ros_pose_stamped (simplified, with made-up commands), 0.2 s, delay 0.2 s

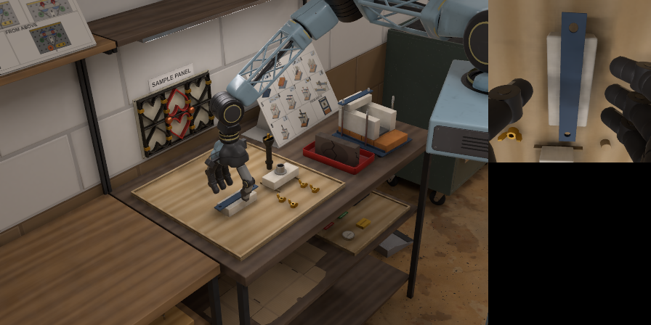R 758 -7 79, -1 0 -100, 94 -33 0, 75, tips 0 -51 176, 30 48 178, 0 48 178, -30 48 178. Base. Camera 59 1307 1052, 38 -77 -51, -91 -42 -5
pose: {position: {x: 0.7581, y: -0.0072, z: 0.0792}, orientation: {x: -0.817, y: -0.577, z: 0.002, w: 0.001}}
gripper: {position: 0.0751}
thumb: {thumb_x: 0.0000, thumb_y: -0.0506, thumb_z: 0.1758}
index: {index_x: 0.0303, index_y: 0.0478, index_z: 0.1780}
middle: {middle_x: 0.0000, middle_y: 0.0478, middle_z: 0.1782}
ring: {ring_x: -0.0303, ring_y: 0.0478, ring_z: 0.1781}
base: {forward: 0.0000, left: 0.0000, turn_left: 0.000}

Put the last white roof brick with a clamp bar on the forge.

pose: {position: {x: 0.7585, y: -0.0077, z: 0.0659}, orientation: {x: -0.817, y: -0.576, z: 0.001, w: 0.001}}
gripper: {position: 0.0758}
thumb: {thumb_x: 0.0000, thumb_y: -0.0512, thumb_z: 0.1761}
middle: {middle_x: 0.0000, middle_y: 0.0473, middle_z: 0.1782}
ring: {ring_x: -0.0303, ring_y: 0.0473, ring_z: 0.1781}
